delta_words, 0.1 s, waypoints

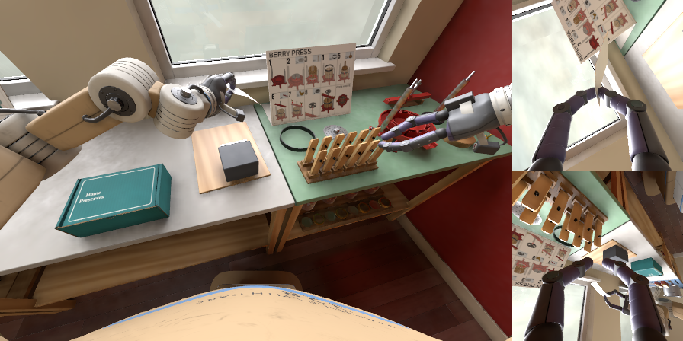R 302 265 298, -51 77 38, -56 4 -83, 13, tips 0 -15 146, 0 15 147. L -69 233 471, 26 29 92, -38 91 -17, 0, tips 0 6 145, 0 -5 146. Base. Head 0 52. Camera 1312, 0 79 62, 100 0 0

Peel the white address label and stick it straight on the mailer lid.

R near 1 tipaway 0 open 1t500500500i500500500 L right 1 tipaway 0t500493496i500514493 B496473653 E501500
